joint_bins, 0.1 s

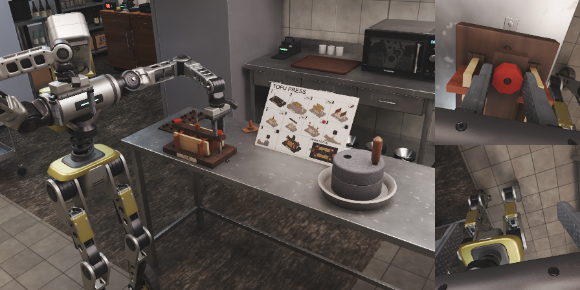R joints 150 42 -108 111 -42 98 -115, 303 -157 1260, 0 0 -100, 0 -100 0, 110. L joints 29 91 -33 109 -90 86 -160, 347 445 987, 0 -1 -100, 3 -100 1, 36. Torso joints 462. Base. Camera 1511 -757 1760, -63 64 -45, 73 68 -6

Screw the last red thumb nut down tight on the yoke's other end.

128 128 128 128 128 128 128 255 128 128 128 128 128 128 164 97 128 128 128 128
